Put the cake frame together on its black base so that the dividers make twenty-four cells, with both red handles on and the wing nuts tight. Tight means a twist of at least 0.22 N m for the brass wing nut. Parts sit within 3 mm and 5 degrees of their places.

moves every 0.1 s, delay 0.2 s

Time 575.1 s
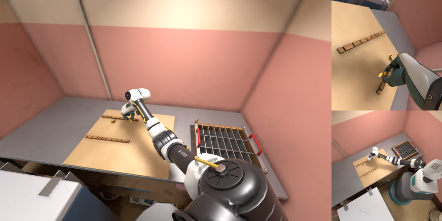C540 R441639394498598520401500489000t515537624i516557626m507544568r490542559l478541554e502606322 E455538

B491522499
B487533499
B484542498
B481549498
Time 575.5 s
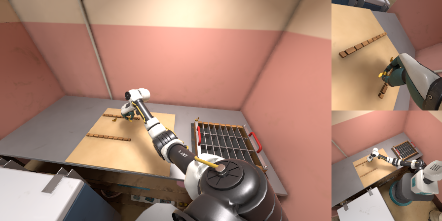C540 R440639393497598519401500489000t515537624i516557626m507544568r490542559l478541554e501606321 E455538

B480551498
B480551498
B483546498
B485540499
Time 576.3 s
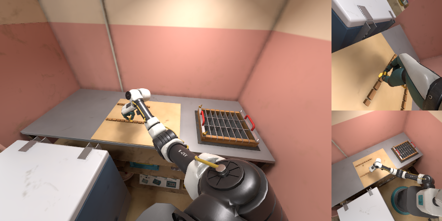C539 R441639395498598520401500489000t515537624i516557626m507544568r490542559l478541554e503606325 E455538

hold
hold
hold
hold
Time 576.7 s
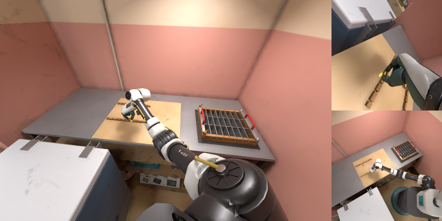C540 R441639395497598520401500489000t515537624i516557626m507544568r490542559l478541554e502606322 E455538

hold
hold
hold
hold
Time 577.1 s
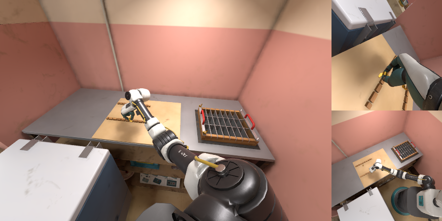C540 R441639394498598520401500488000t515537624i516557626m507544568r490542559l478541554e502606322 E455538

hold
R507497495498507502500
R514497492495514505500
R518497491494518506500
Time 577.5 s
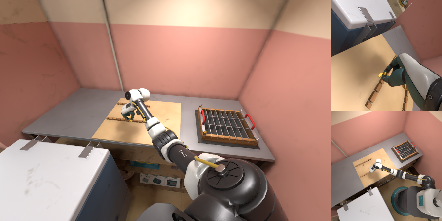C540 R441639394497598520401500489000t515537624i516557626m507544568r490542559l478541554e502606322 E455538

R518497491494519506500
R517497491494519506500
R518498491495518507500
R518498491495518507500
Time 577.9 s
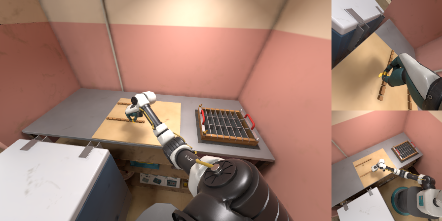C540 R448638391493599513401492515000t515537624i516557626m507544568r490542559l478541554e512613319 E455538

R518498491496518507500
R518498491496518508500
R518499490497518508500
R518499490497518508500
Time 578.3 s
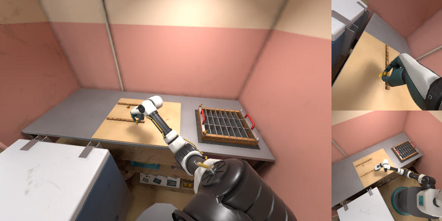C540 R455638388486599509410484540000t515537624i516557626m507544568r490542559l478541554e525619314 E455538

R518498490498518508500
R518498490499518508500
R518499490499519508500
R517499490499519509500
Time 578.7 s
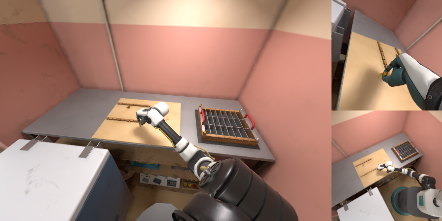C540 R462638384477597510425476562000t515537624i516557626m507544568r490542559l478541554e539623308 E455538

R517499490500518509500
R517499490501518508500
R517500489502518508500
R517500489502518508500t502507498i501494498r500500501l501500501
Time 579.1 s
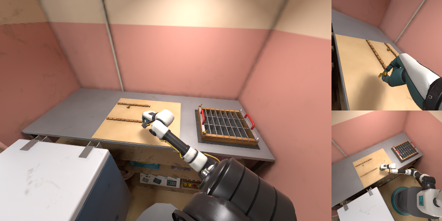C540 R469638381468593516448468579000t515537624i516557626m507544568r490542559l478541554e550625301 E455538

R517500489502518508500i501493498l501500500
R516499490503518508500t502508498i501492498m500500499r500500499
R516499489504519508500t501509497m500500498l500500498
R516500489504519508500t501510497i501491497m500500497r500501498
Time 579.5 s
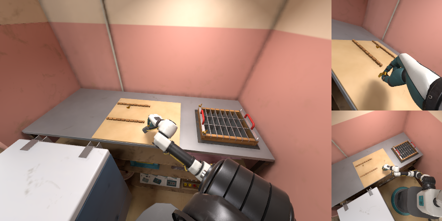C540 R476638378464589528474462588000t516537624i516557626m507544568r490542560l479541554e556628291 E455538

R516500489505518507500m500500497r500501498l500501498
R516500490505518506500t501509497r500501498
R515500490505518506500m500500498l500501499
R515502490506518506500
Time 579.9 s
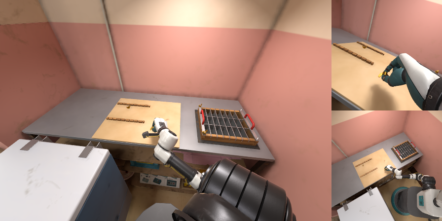C540 R483638374463583543502454589000t516538624i516557626m507545564r490542557l478541552e556631280 E455538

R514506490506517506500t500508498i501492498
R509513493504512504500t500507498i501493498m500500501
R504518497t500506498i501494498r500500501l501499501
R500514499t501505498i501495498m500500503r500499502l501499502
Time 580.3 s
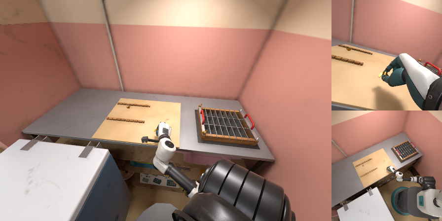C539 R489640371469576557527449582000t516538625i516557626m507545563r490543557l478542551e554634269 E455538

Rt501506498r500499502
Rm500499503r500499502l500499502
hold
hold
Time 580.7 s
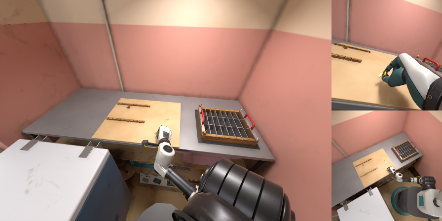C539 R490645371469575558529449581000t516537624i516557626m507544566r490542559l479541553e553634266 E455538

hold
hold
R499499501
hold
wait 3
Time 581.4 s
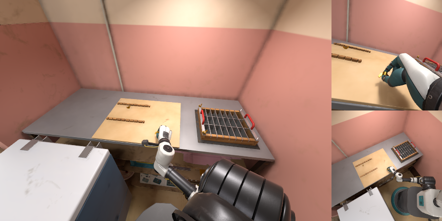C539 R490645371469575558529449581000t516537624i516557626m507544567r490541560l478540554e553634267 E455538

hold
R499499500500501500500
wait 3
R499502499500499500500
R500506499499498501500
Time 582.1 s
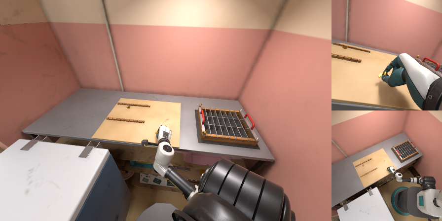C539 R490645371470575559530449581000t516537624i516557626m507544567r490541560l478540554e552635267 E455538

R500508499499498501500
R500508500499498501500
R499506500
R499504500
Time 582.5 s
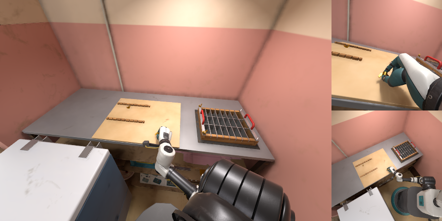C539 R490648371468576557529450582000t516537624i516557626m507544567r490541560l478540554e554634267 E455538

R499503499
R499504499
hold
Rt500504499i500496499
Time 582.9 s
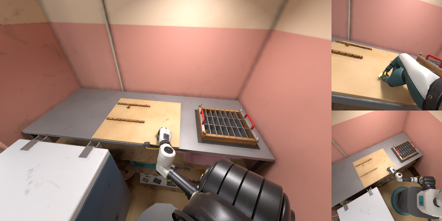C539 R490650371467576557528451582000t516537624i516557626m507544567r490541560l478540554e554634267 E455538

R499499500t500501500i500498500
R499497500t499498500i500501500
Rt500495500i500502499
R499497500t500499500i501499499
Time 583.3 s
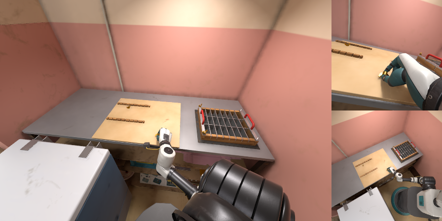C539 R490650371467576556528451582000t516538624i516559626m507544567r490541560l478540554e554634266 E455538

R499497500t500498500i500501500
R499496499t500493500i499507500m500500501r500500501l500500501
Rt500489500i499510500m500499503r500499503l500499502
R499497499m500499504r500499504l500499504
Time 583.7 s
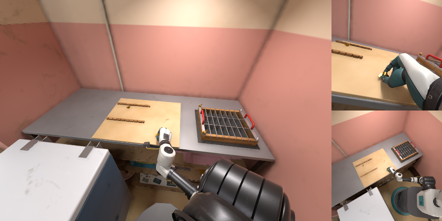C539 R490650371467576556528451582002t516535624i516559626m507544567r490541560l478540554e554634267 E455538

R499498500t499495500r500499504
R499498500t499496501m499500502
R499496500m499500502r500500502l501500502
R499493500
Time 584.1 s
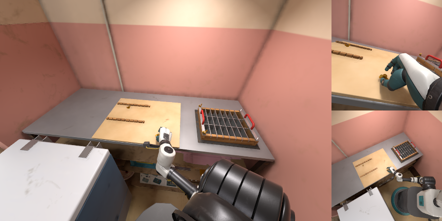C539 R490649371467576556528451582015t516526624i515569626m507543571r490540564l478539558e554634267 E455538

R499489499t499498500m500501502
R499486499t500500499
R499484499
R499483500t500501500
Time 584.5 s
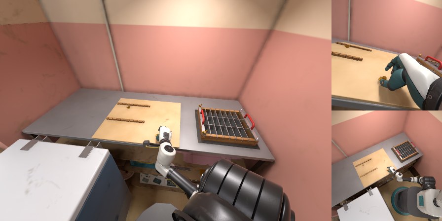C539 R490646371467576556528451582018t515524625i515569626m506543574r490540566l479539560e554634267 E455538

R499488500
hold
hold
hold
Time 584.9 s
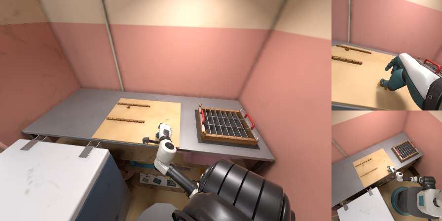C539 R490641371467576556528451582017t515525624i515569626m506543574r490540566l479539560e555634268 E455538

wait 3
R499498499498495495500t500493500i500507500
R498497499496490489500
R498496499496487486500t500494500
R498496499496486486500
R498497499496486486500
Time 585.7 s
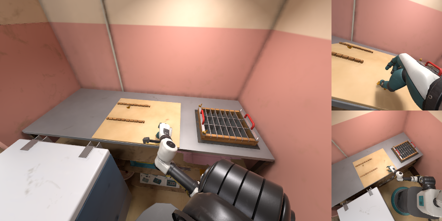C539 R490641371469579552519451585025t515520625i515574626m506544574r490540566l479539560e556633270 E455538

R498497499496487486500
R498497498498487486500
R497498498499487485500
R497498498499487485500
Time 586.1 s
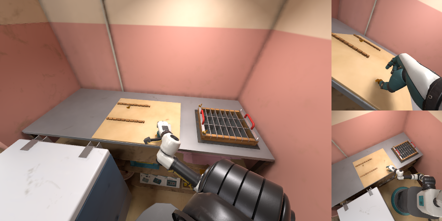C539 R489641370476587542493455589028t515518625i515576626m506544574r490540566l479539560e561630276 E455538

R497498498500487486500
R498498498501487486500
R498499498502487486500
R497498498503487486500
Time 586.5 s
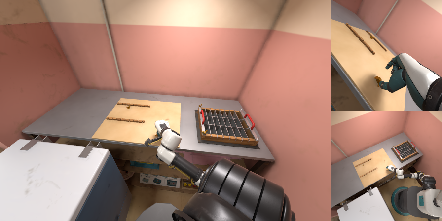C540 R489641369489592538464461585028t515518625i515576626m506544574r490540566l479539560e563628282 E455538

R497498497504486486500
R498499497505487486500
R498500496505487486500
R498499496506487487500
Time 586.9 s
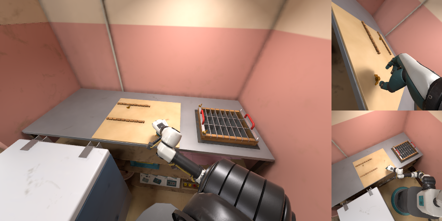C540 R489640369498591540445466576028t515518625i515576626m506544574r490540566l479539560e563627283 E455538

R498499496507487488500
R498500497508486488500
R498500497508486488500
R498500496509487489500
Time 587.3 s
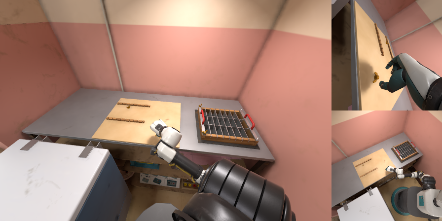C540 R489640368507587549426472561028t515518625i515576626m506544574r490540566l479539560e563628282 E455538

R498500496510487490500
R499500496510487490500
R499501496510487491500
R499506497509489493500
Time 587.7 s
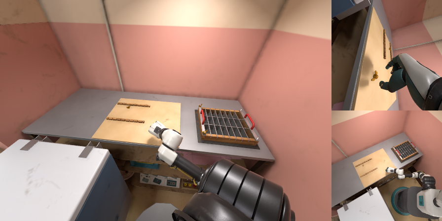C540 R489641367510579561412478542028t515518625i515576626m506544574r490540566l479539560e565627280 E455538

R499511498507492495500
R499508498504496497500
R499503499
hold
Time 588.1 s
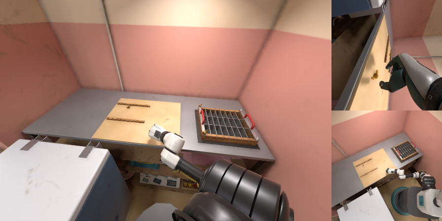C539 R489643366508569572405484526028t515518625i515576626m506544574r490540566l479539560e568626277 E455538

R499499500
hold
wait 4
R499503503500499499500
R500507507
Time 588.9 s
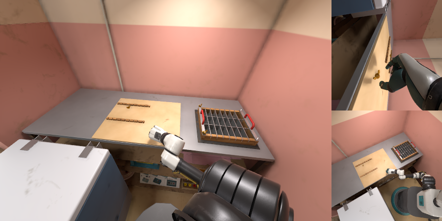C539 R489644366507568573404484524028t515518625i515576626m506544574r490540566l479539560e568627276 E455538

R500510509500499500500
R499509508500499500500
R499508504
R499507501
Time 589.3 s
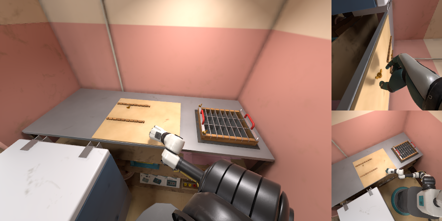C540 R489647369507568573404485523028t515518625i515576626m506544574r490540566l479539560e568626278 E455538

R499507499
R499505499
R499503499
hold
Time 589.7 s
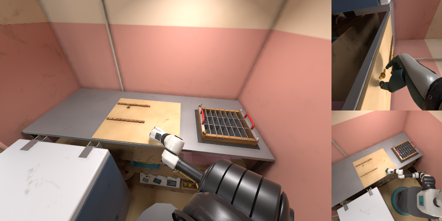C539 R489650370507568573404485523028t515518625i515576626m506544574r490540566l479539560e567627277 E455538

hold
Rt502506500i500494500
hold
Ri500494500
Rt502505500i500494500
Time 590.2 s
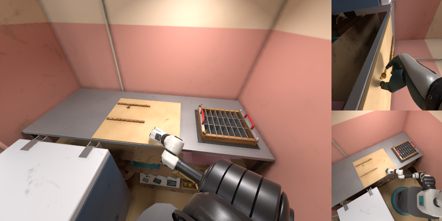C539 R489651370507568573404485523026t513518624i515575626m506544574r490540566l479539560e566627277 E455538

Rt502505500i500494500
R499499500t502505500i500494500
Rt502502500i500496499
Rt502506499i501492498m500500498r500500499l500500499
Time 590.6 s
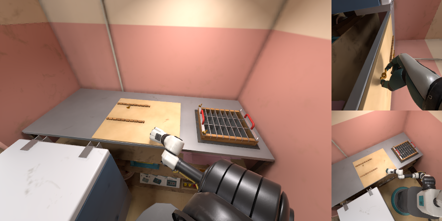C539 R489651370507568573404485523017t513524625i515568626m506544574r490540566l479539560e566627277 E455538

Rt502509498i501490497m500500497r500500497l500500497
Rt502509498i501490497m500500497l501500497
Rt502507498m500500497r500500497
Rt501502500i500499500m500500497r500500497l501500497
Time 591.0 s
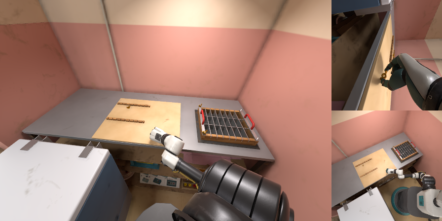C539 R489651370507568573404485523010t514528624i516562625m506544572r490540565l479539558e567627277 E455538

Rt501501500m500500497
Rm500500497r499501498l500501498
Rt501502500i500498500
hold
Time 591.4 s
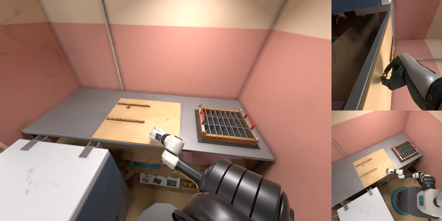C539 R489651370507568573404485523008t514530624i516560624m506544568r491540561l480539555e567627277 E455538

Rt501503500m500500501r500501500
R499497500i500497500
R499495500
R499494500t501504499i501496499
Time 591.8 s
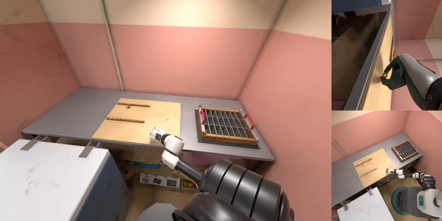C539 R489651370507568573404485523007t514530624i516560625m506544567r490541560l479540554e567627277 E455538

Ri501496499
R499497499
Rt500504499
hold
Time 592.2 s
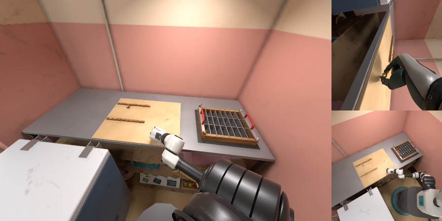C540 R489650370507568573404485523007t515530624i516559625m506544568r490541560l479540554e567627278 E455538

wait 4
R499497501493501502500
R499496502487503505500
R499495503483504506500t499505499i500495499
R500497502483504505500t499504499i500496499
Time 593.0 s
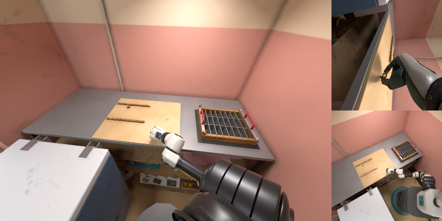C539 R489649370506573568404485525007t515530624i516559625m506544568r490541560l479540554e568626279 E455538

R499497502483504505500
R499497502483504505500
R500497503483504506500
R500497503483503506500
